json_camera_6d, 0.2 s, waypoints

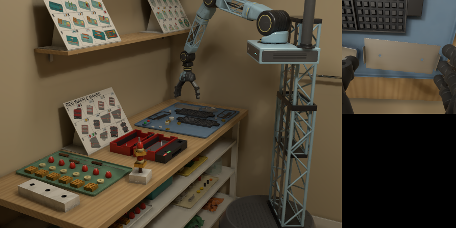R 119 -137 2892, 1 96 28, -87 -13 47, 137, tips 0 -82 176, 30 79 178, 0 79 178, -30 79 178. Camera 825, 0 -96 -29
{"arm": {"position": [0.119, -0.137, 2.892], "rotation": [-0.491, 0.252, -0.834, -0.871, -0.133, 0.473], "gripper": 0.137, "thumb": [0.000, -0.082, 0.176], "index": [0.030, 0.079, 0.178], "middle": [0.000, 0.079, 0.178], "ring": [-0.030, 0.079, 0.178]}}

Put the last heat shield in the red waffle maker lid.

{"arm": {"position": [0.126, -0.113, 2.928], "rotation": [-0.537, 0.245, -0.807, -0.843, -0.157, 0.514], "gripper": 0.138, "thumb": [0.000, -0.082, 0.176], "index": [0.030, 0.080, 0.178], "middle": [0.000, 0.079, 0.178], "ring": [-0.030, 0.079, 0.178]}}
